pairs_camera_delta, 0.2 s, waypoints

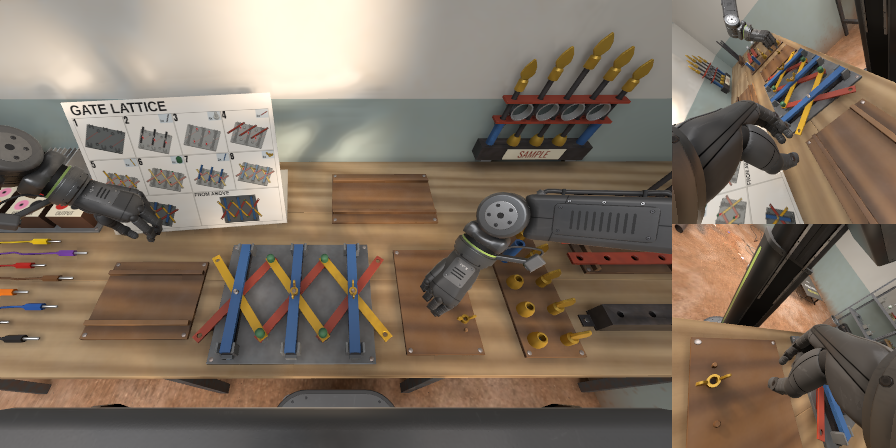R 196 149 533, -1 57 82, -69 59 -42, 13, tips 13 21 105, 13 57 106, 5 37 63, -8 34 56, -17 33 50. L -361 19 531, -1 57 82, -100 0 -1, 20, tips 13 -23 104, 20 -56 105, 6 -56 105, -8 -34 56, -18 -33 50. Base. Head 0 55. Camera 597, 0 -57 -82

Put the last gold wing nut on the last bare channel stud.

R: position x=+64 y=+18 z=+8 rotation rx=-0.4 ry=-4.1 rz=-6.7 grip=-1 thumb thumb_x=+0 thumb_y=+0 thumb_z=+0 index index_x=+0 index_y=+0 index_z=+0 middle middle_x=+0 middle_y=+0 middle_z=+0 ring ring_x=+0 ring_y=+0 ring_z=+0 little little_x=+0 little_y=+0 little_z=+0 | L: position x=-1 y=+0 z=+1 rotation rx=+0.1 ry=+0.1 rz=-0.1 grip=-1 index index_x=+0 index_y=+1 index_z=+0 middle middle_x=+0 middle_y=+0 middle_z=+0 ring ring_x=+0 ring_y=+0 ring_z=-1 little little_x=+0 little_y=+0 little_z=+0 | base forward=+0 left=+0 turn_left=+0.0
